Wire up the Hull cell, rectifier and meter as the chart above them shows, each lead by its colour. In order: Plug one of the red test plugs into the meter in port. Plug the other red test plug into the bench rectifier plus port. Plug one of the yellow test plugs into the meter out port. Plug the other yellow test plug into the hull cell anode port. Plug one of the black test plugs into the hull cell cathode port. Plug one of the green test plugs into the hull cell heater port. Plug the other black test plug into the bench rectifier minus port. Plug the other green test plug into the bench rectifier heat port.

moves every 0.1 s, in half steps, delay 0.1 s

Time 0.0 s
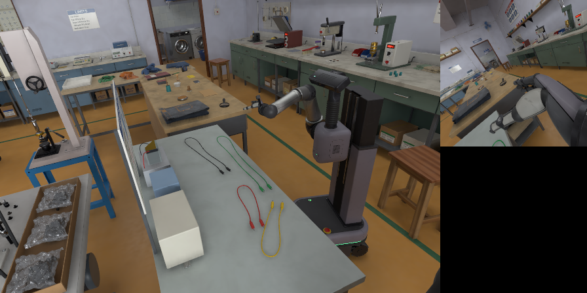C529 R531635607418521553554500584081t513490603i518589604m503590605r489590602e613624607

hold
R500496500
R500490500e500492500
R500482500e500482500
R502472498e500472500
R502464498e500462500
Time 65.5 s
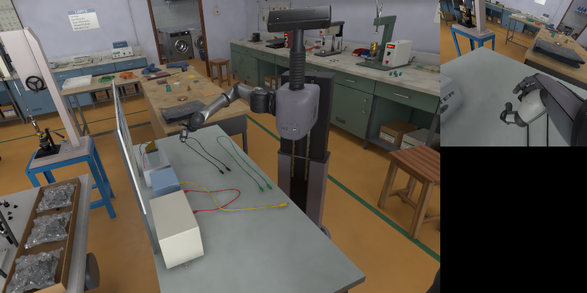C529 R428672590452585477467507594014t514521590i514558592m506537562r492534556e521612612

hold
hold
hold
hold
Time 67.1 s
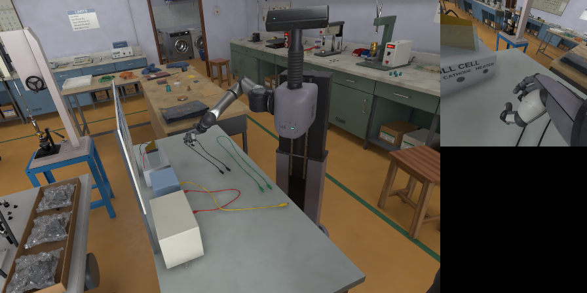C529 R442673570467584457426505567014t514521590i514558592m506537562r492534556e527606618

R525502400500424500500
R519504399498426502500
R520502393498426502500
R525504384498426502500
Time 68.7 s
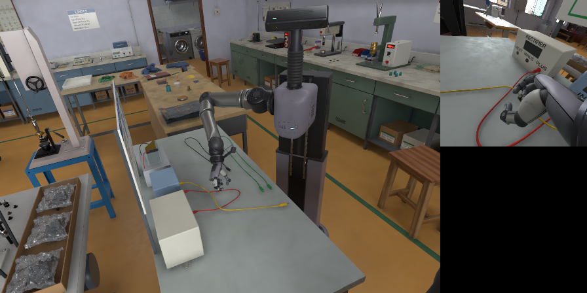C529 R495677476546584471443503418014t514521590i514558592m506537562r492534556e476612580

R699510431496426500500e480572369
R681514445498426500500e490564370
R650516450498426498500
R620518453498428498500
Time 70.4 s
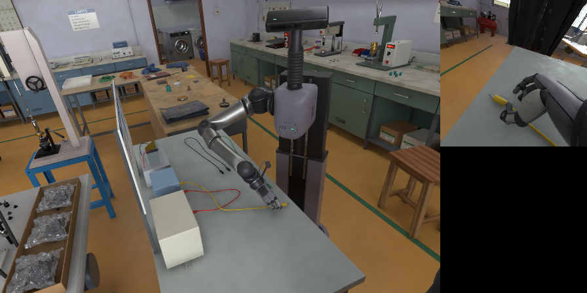C529 R546689459555583513522501402014t514521590i514558592m506537562r492534556e474630534

R517524506
hold
hold
hold
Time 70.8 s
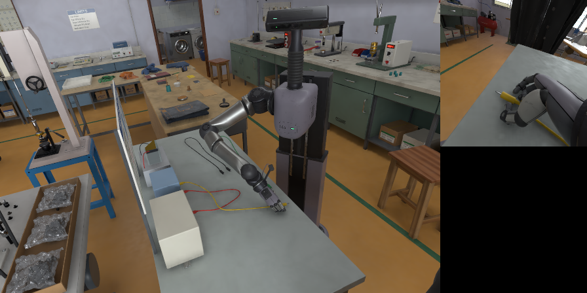C529 R549693460554583512522500402014t514521590i514558592m506537562r492534556e476634533

hold
Rt500505500i500495500
hold
hold
Ri500495500
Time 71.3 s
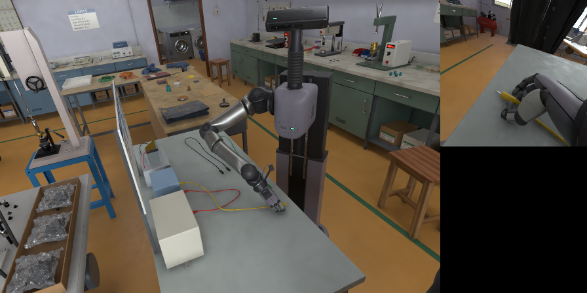C529 R549693460554583512522500402008t514525590i515554592m506537562r492534556e476634533

Ri500495500
Rt500501500i500495500
Rt500502500i500495500
Rt500499500i500499500
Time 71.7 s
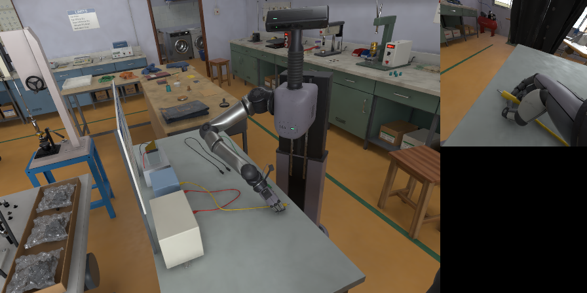C529 R549693460554583512522500402004t514526591i515549592m506537562r492534556e476634533

Rt501503498i501496497m500500499r500500499
Rt501508495i502492494m500500497r500500497
Rt502512494i503489493
Rm500500497
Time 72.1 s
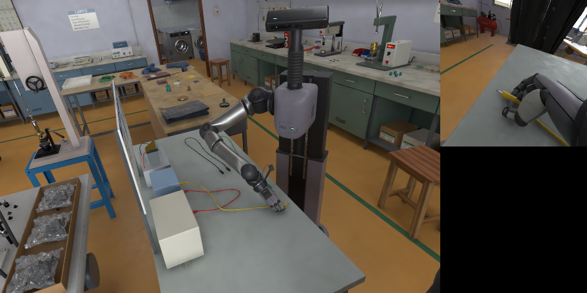C529 R549693460554583512522500402002t515527589i516547590m506537560r492534554e476634533

R502496500t501512495i502489495m500500497r500500498
R502490500r500500498
R498480504502508500500i502489494m500500497r500500498
R489468511502522500500r500500498
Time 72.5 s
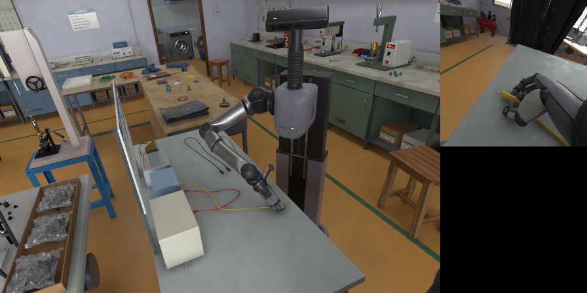C529 R549692460554583512522500402002t514528590i517547592m506537557r492534551e476634533

R470460521502540500500
R444456532500554502500m500500498r500500498
R414458533500564502500
R387464526502568500500e492480612
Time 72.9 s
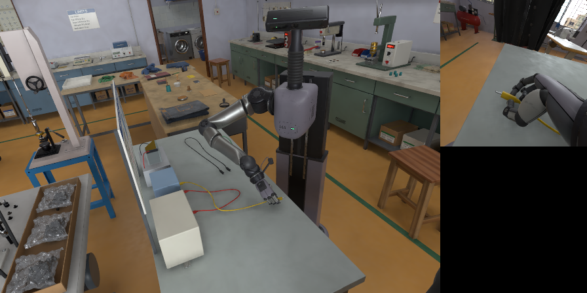C529 R543686463555583500500501400002t514528590i517547592m506537555r492534549e474633542

R364470515502570500500t503512494m500501498r500501499e495468602
R346476508502570500500e498462590
R334480512502568500500e501452583
R324484523502568500500r500501499
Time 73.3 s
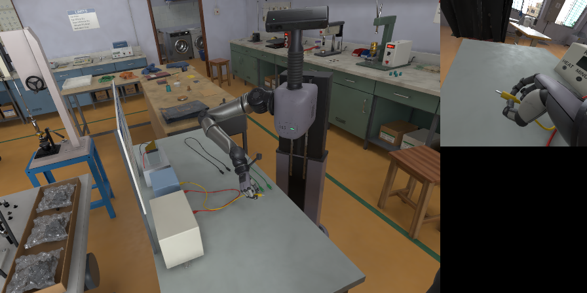C529 R520681465551583480461501408002t514528590i517547592m506538553r492535548e473629559

R321486541502568500500
R321486559502570502500
R328488580502570502500
R337488595502570500500
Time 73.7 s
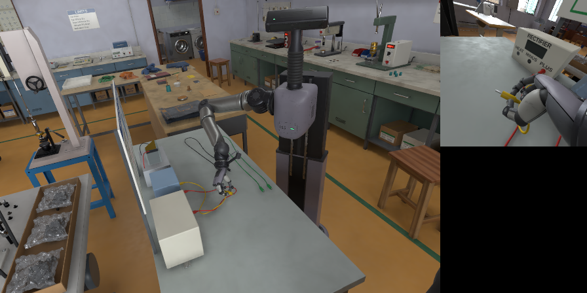C529 R490679472540584463429503430002t515528590i517547592m506538553r492536547e474619573

R352490609502570500500
R365492616502570500500
R380492620500570500500e536436554
R397494620500570500500
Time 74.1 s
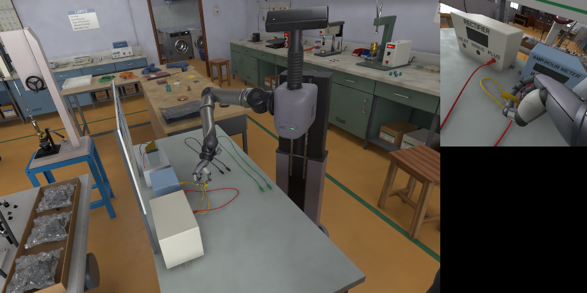C529 R465678489523584451407503463002t515528590i517547592m506538553r492536547e479607585

R413494615500568500500
R428498611502568500500
R443498602502570500500
R455502596502570500500
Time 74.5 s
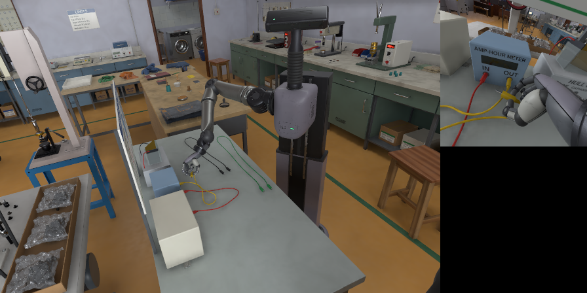C529 R448677511500584446400504506002t515528590i517547592m506538553r492536547e486598593

R468502589500570498500
R481504584500570498500
R487506579500568498500
R492510574502568500500e496502498
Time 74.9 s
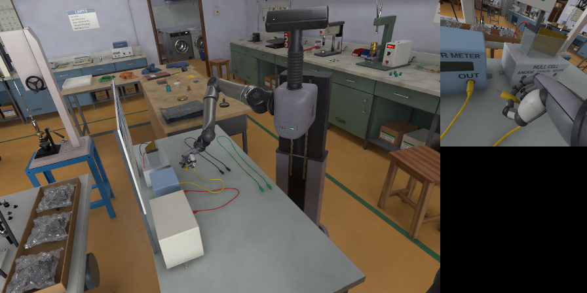C529 R444678524482584449409505540002t515528590i517547592m506538553r492536547e488597595

R487512565502568500500e487512487
R478514552500570500500e478522478
R466516537500570498500
R455518521500570498500
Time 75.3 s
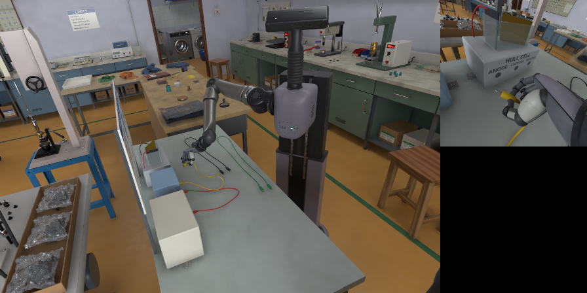C529 R440680535464584459431506572002t515528590i517547592m506538553r492536547e487598594

R453518507500564498500
R456516497500556500500
R469512493500540500500t503512494
R483506494500524500500
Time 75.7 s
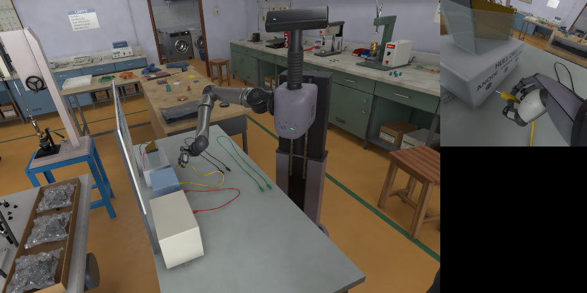C529 R432683537453584474461507592002t515528590i517547592m506538553r492536547e481605588

hold
hold
hold
R500502498502500496500
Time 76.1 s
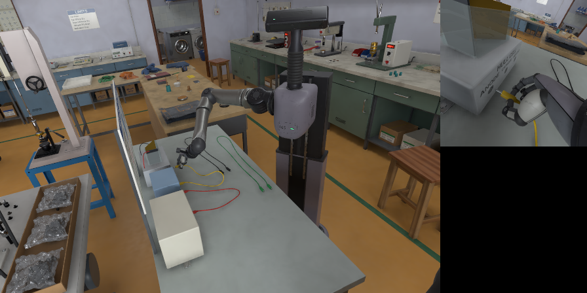C529 R431684537452584477467507594002t515528590i517547592m506538553r492536547e479608585

R496504496505502490500
R494504495505502488500
R493502493505502488500
R492500495
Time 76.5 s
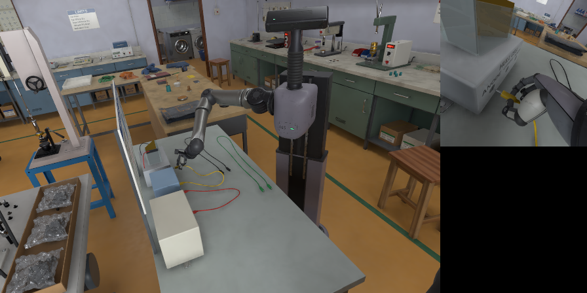C529 R430685536455587479469506595002t516528590i517547592m506538553r492536547e479609584

R490498495
R490498495
R490498495
R492498495
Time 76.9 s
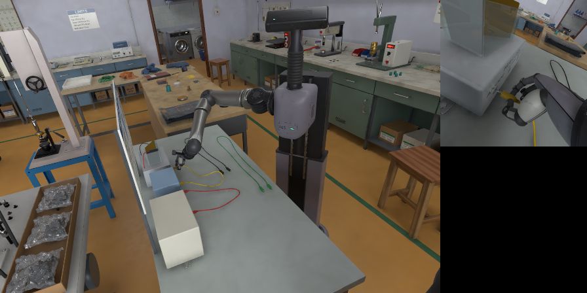C529 R428685536457588480469506595002t516528590i517547592m506538553r492536547e478610583

hold
hold
Rt503511495i501488492
hold
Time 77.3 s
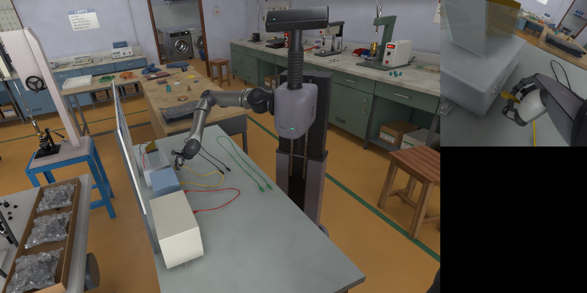C529 R428685535458588480469506595002t515528590i517547592m506538553r492536547e478610582

hold
Rt504517491i503484489
R498498498t504521487i504481485
R494498495t504522487i505480485
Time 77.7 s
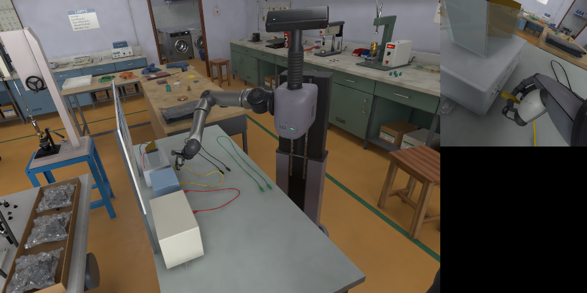C529 R428685535458588480469506595002t516528590i516547591m506538553r492536547e478610582

R491498493
R487498493
R485500490i505480484
R485500490
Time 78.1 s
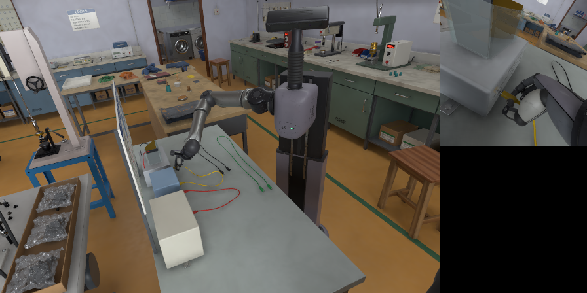C529 R427685535458588481469506595001t515529590i515547592m506538553r492536547e477611582

R483498490
R483498490
R481498488
R481500488
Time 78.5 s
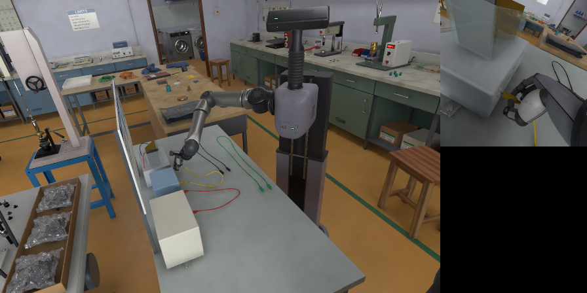C529 R426684534458589481469506595001t514529590i515547592m506538553r492536547e477611581

R479500488
R481500488
R479500486t504521486i505479483
R477500485
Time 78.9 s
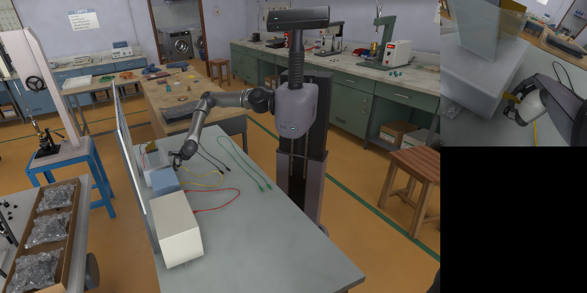C529 R425684534458589481469506595001t513529590i515547592m506538553r492536547e477612580

R498502496
hold
R502502496
hold
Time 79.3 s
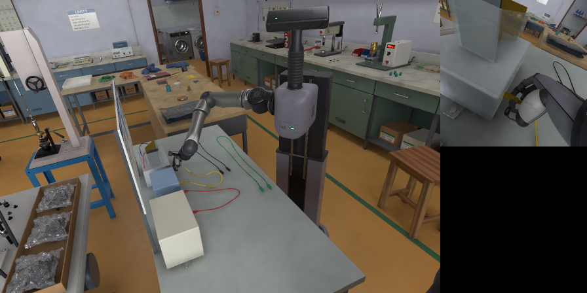C529 R424684534457588480469506595001t512529589i515548592m506538553r492536547e477611580

hold
hold
R503498494
R506498497
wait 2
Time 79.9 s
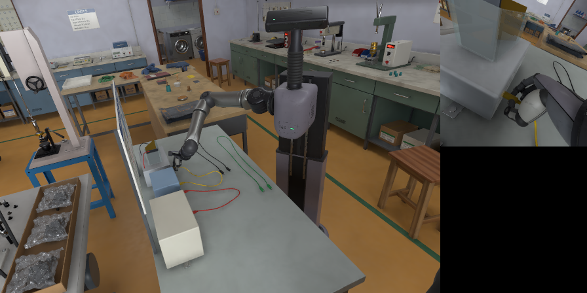C529 R424684534457588480469506595001t513529590i516548592m506538553r492536547e477611580

hold
R506498499
R506498501
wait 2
R508498501t503517490i504483488
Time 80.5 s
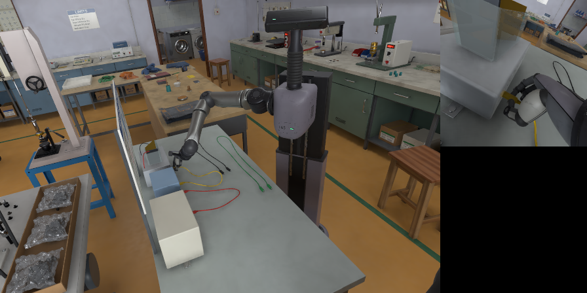C529 R425684534457588480469506595001t514529590i516547592m506538553r492536547e477611581

R508496501t501506497i501493497
R510494501t500499500i500501500
R512492503t500498500i500502500
R518486504t500497499i500503499
R523478509t500496500i500504499
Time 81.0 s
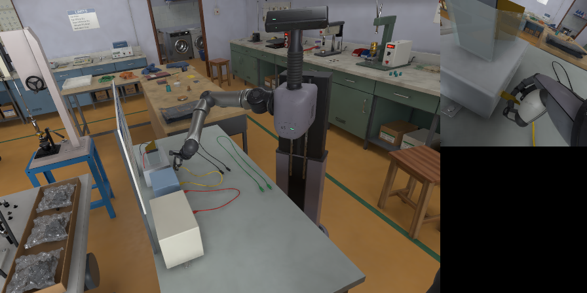C529 R426684534457588480469506595004t514527590i515550593m506538553r492536547e477611581

R539468514t500492501i499509499m500499504r500499504
R556460522t500495501i499507500m500498506r500498505
R571456528m500499507r500498506
R579456529m499500506r500499505
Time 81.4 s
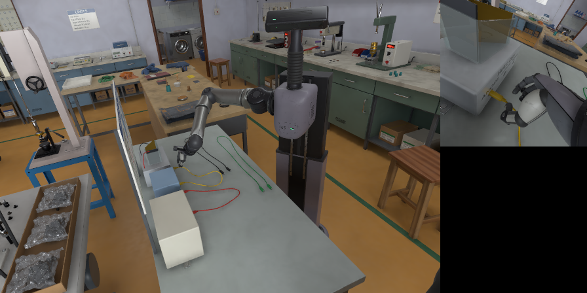C529 R432679537457588480469506595013t513521590i514557592m506537557r492534551e479608585

R572462526t501500500
R558472520m500500503
R537482512
hold
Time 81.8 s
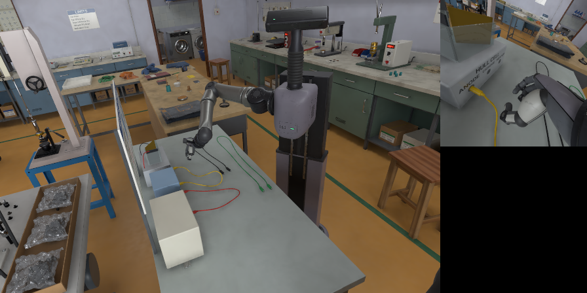C529 R443673541457588480469506595014t514521590i514558592m505537562r492534555e484602592

hold
hold
hold
B496499500
B486497500
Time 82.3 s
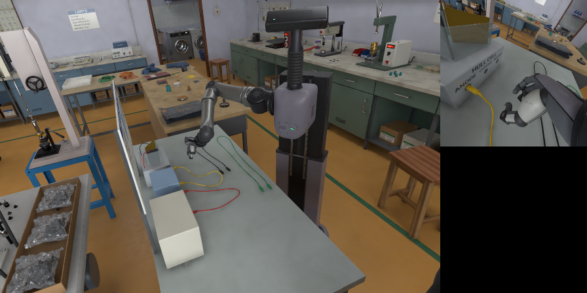C529 R445672542457588480469506595014t514521590i514558592m506537562r492534555e485602593

B471493500
B457489500
B448487500
B443486500
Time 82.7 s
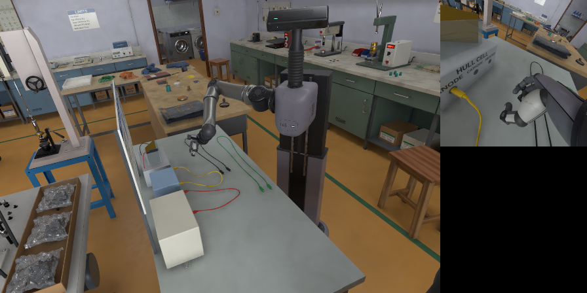C529 R448672551457588481469506595014t514521590i514558592m506537562r492534555e489601603

B444486500
B450487501
B460490500
B473493500
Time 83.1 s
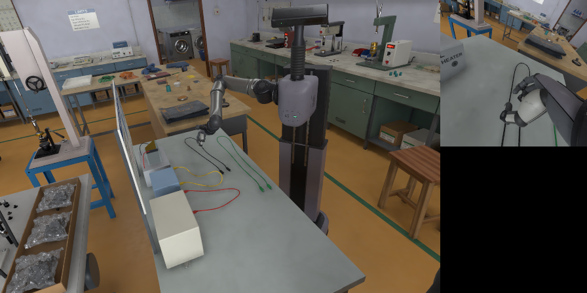C529 R456672575457588480469506595014t514521590i514558592m506537562r492534555e496602625

B488497500
hold
hold
hold
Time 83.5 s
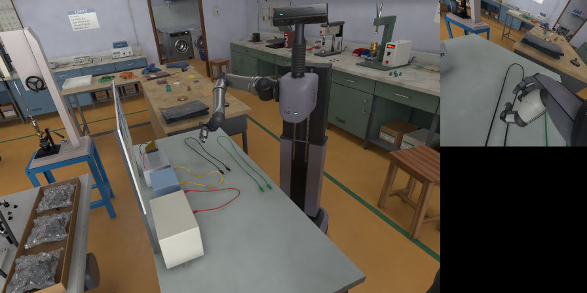C529 R458672581457588480469506595014t514521590i514558592m506537562r492534555e499602632

hold
hold
hold
hold
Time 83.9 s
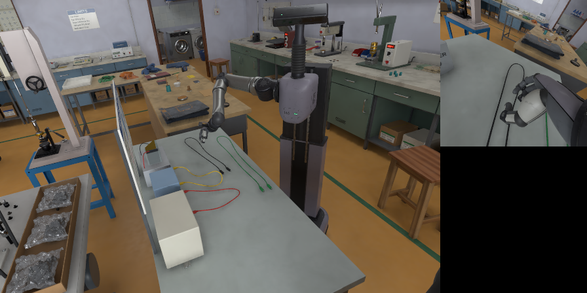C529 R458672581457588480469506595014t514521590i514558592m506537562r492534555e499602632

R502500482500484502500
R503500468500466502500
R502502448500446504500
R497502433500434504500
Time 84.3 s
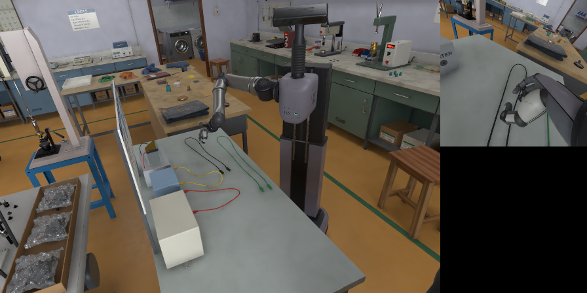C529 R458672579458588477462506592014t514521590i514558592m506537562r492534555e499602632

R497504417500426504500
R500506407500424504500
R506508404499424506500
R516510405497424506500
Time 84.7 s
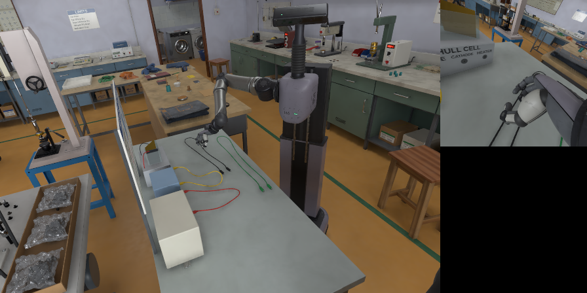C529 R458673566468587463430505571014t514521590i514558592m506537562r492534555e498602632

R528512408496424504500
R540514412496424504500
R553514421496426504500
R562516430496424504500
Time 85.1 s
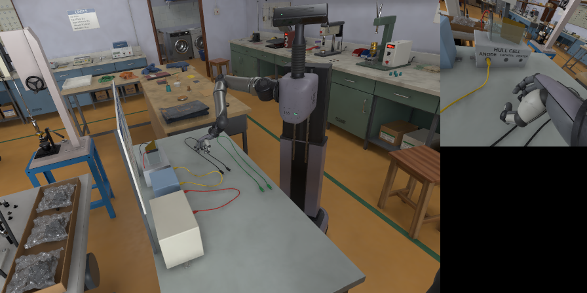C529 R462675551485586451406503535014t514521590i514558592m506537562r492534555e497603630

R568518443496424502500
R569520453494424501500
R562522464494426501500e502494500
R552522469494426501500e498492498
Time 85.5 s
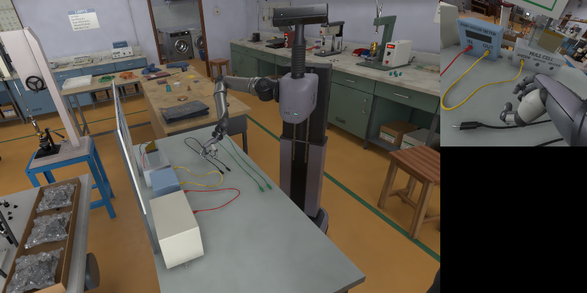C529 R474679539508585447401501487014t514521590i514558592m506537562r492534555e497604630

R539522478496434500500
R526520483496446500500
R515514490496466500500
R507506495498482500500
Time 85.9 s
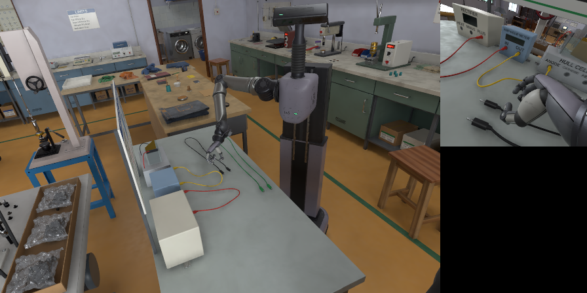C529 R481682536525584451410500456014t514521590i514558592m506537562r492534555e496603629

hold
hold
hold
hold
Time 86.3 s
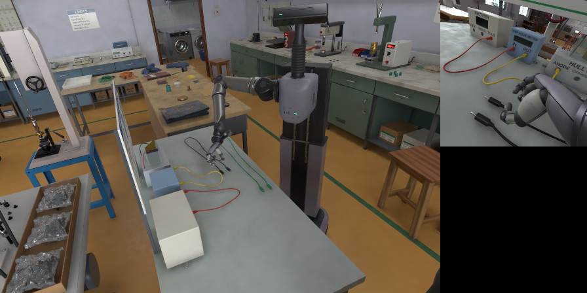C529 R482683535529583452414500449014t514521590i514558592m506537562r492534555e496604629

R507520487
R515540475
R520552468500498500500
R518550468
R515538475
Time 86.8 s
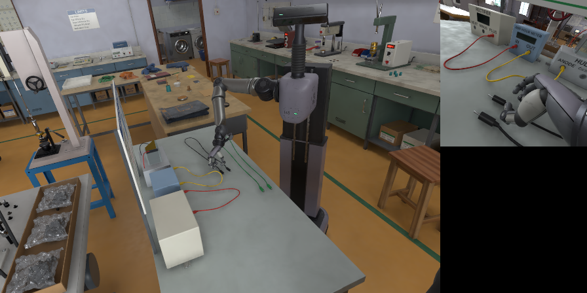C529 R483688533529583452414500449014t514521590i514558592m506537562r492534555e494608626

R510524485
R507512493
hold
hold
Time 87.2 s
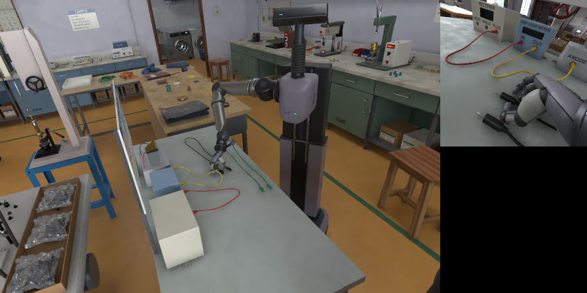C529 R485693530529583453415500448013t515521590i514558592m506537562r492534555e492612622

hold
hold
Rt500504500i500496500
Rt500505500i500495500
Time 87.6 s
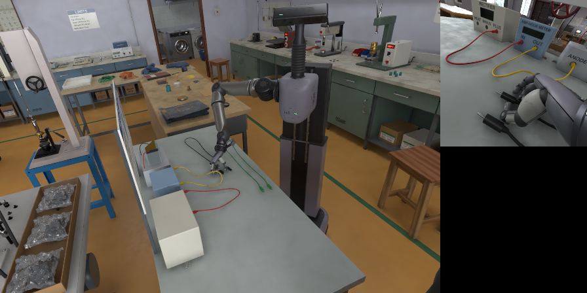C529 R485693529529583453415500448013t515521590i514558592m506537562r492534555e492612622

hold
Ri501495500
Ri501495500
Rt500501500i501495500
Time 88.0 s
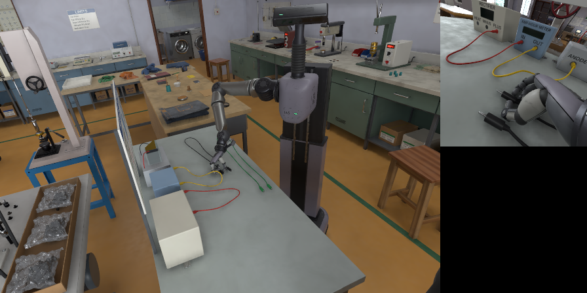C529 R485693529529583453415500448007t515526591i515553592m506537562r492534555e492612622

Rt500502500i500495500
Rt500498500i500499500
Rt500503498i500496498m500500499
Rt501509496i502492495m500500497r500500498
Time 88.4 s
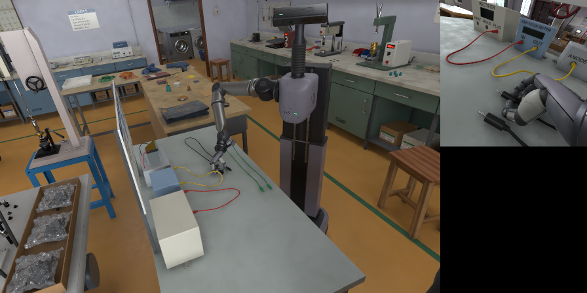C529 R485693529529583453415500448004t515526591i515548592m506537562r492534555e492612622

Rt501513494i502489493
R500492498m500500497r500500497
R500484500500502500500t501512494i501488493m500500497
R498470502500514500500t502509496i498492496r500500498
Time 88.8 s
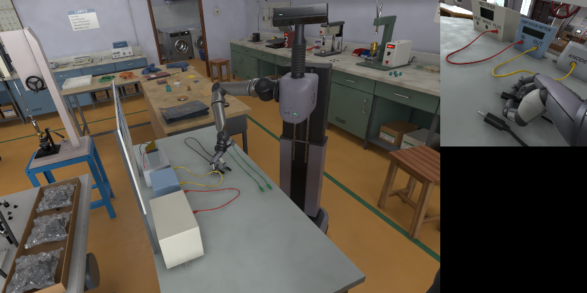C529 R485693529529583453415500448002t514527590i520547591m506537560r492534553e492612622

R493458509500530500500t503505498i497495498m500500497r500500498
R480450522502546498500r500500498
R464446534502558498500m500500497r500500498
R446450549502564498500t502507497r500500498
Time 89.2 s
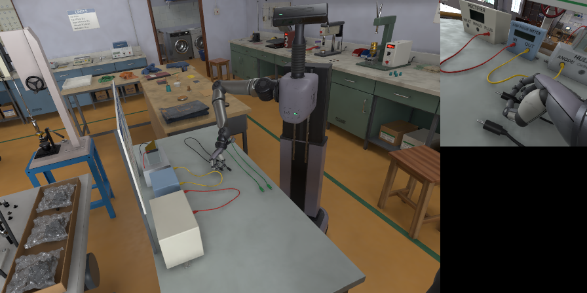C529 R483687531523583449408501460002t514527590i517547592m506537556r492534551e493609624

R432456557502566498500m500500498r500501498
R421464560502568498500i501494497m500501498
R415472559502568496500
R411482557500568498500t502508496i501493496r500501499
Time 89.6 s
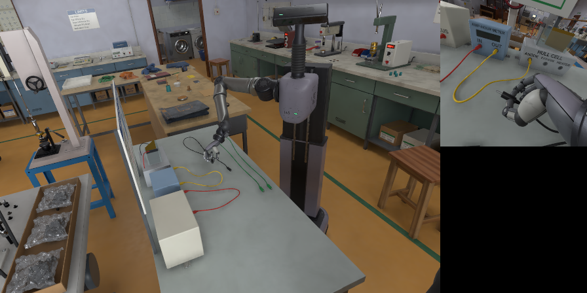C529 R472680539504583445400502496002t515527590i516547592m506537554r492534548e496605629

R408488554500566498500
R406496548500566498500t502510496i501491496
R403500542500568498500t501509496r499501499
R402506534500568498500
